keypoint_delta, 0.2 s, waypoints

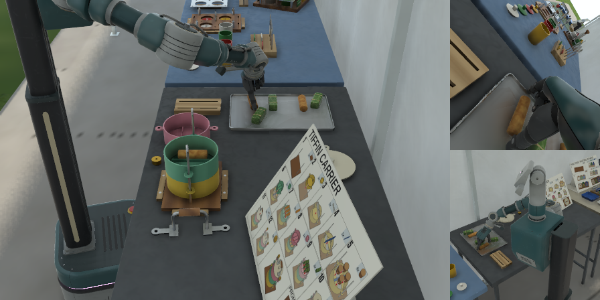R 77 836 1487, 16 99 2, -12 0 99, 67, tips 15 -9 124, 15 102 125, 6 44 74, -10 40 66, -22 39 60. Base. Camera 867, -1 58 82, 100 1 0

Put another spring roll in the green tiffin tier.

R500509501499500504500499495t500500500i500500500m500500500r500500500l500500500 B500500500
